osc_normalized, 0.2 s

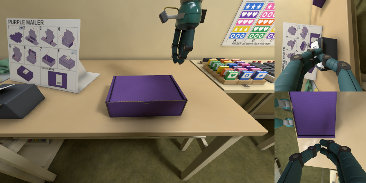R 534 -146 921, -16 0 -99, 99 3 -16, 0, tips 0 -6 146, 12 6 147, -12 5 147. L 356 454 858, 83 -43 -36, -38 2 -92, 0, tips 0 1 142, 12 -2 144, -12 -2 145. Base. Head 0 38. Camera 195 0 1043, 79 0 -62, 0 -100 0

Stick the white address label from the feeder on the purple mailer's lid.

[0.000, 0.000, 0.000, 0.000, 0.000, 0.000, 1.00, 0.000, 0.117, -0.062, 0.000, -0.095, -0.044, 0.000, -0.100, -0.043, -0.045, -0.081, 0.222, 0.000, 0.000, 0.000, 1.00, 0.000, 0.002, 0.007, 0.000, -0.003, 0.000, 0.000, 0.000, 0.003, 0.000, 0.000, 0.000, 0.000, 0.000]
